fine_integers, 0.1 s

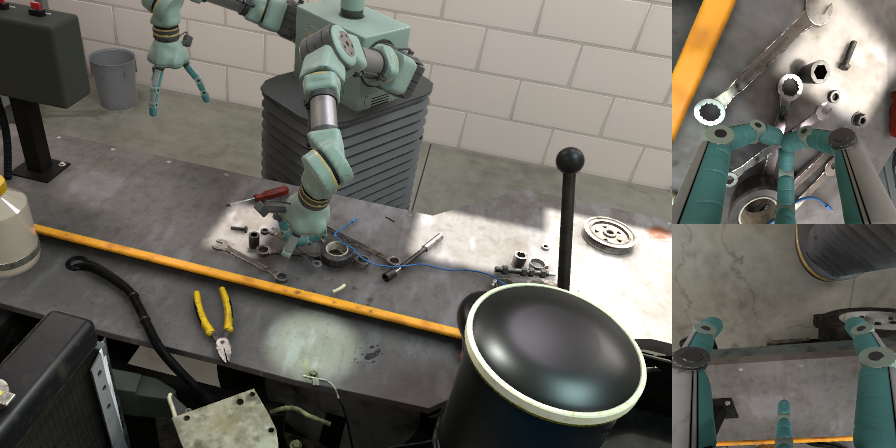R 507 -107 120, 0 0 -100, 0 100 0, 142, tips 0 -82 147, 71 41 147, -71 41 147. L 541 427 22, 3 -33 -94, 7 -94 33, 4, tips 0 5 130, 12 -4 132, -12 -4 132. Camera 1146 1161 796, -56 -57 -60, -75 65 9
50687,-10697,11987,-37,-31391,27,14210,0,-8184,14667,7070,4081,14674,-7070,4080,14674,54117,42726,2205,28050,1123,296,354,0,455,12967,1156,-368,13231,-1202,-385,13204

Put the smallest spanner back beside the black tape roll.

50686,-10658,11996,-51,-31393,38,14210,0,-8180,14669,7068,4079,14675,-7068,4079,14675,54090,42633,2028,28048,1140,282,0,0,443,12953,434,-233,12765,-505,-266,12731
